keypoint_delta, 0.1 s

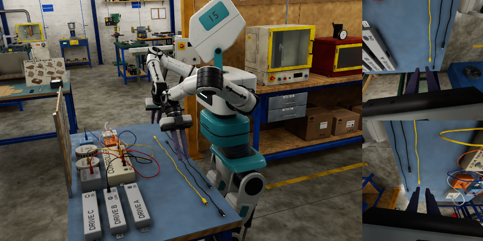R -165 566 1588, -21 82 53, -97 -9 -24, 20. L -13 557 1121, 18 83 -53, 92 6 39, 20. Base. Camera 720, -1 34 94, 100 4 0

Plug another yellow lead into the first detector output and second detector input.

R508545509495481524496485519 L523548505512481478510484480 B500500500
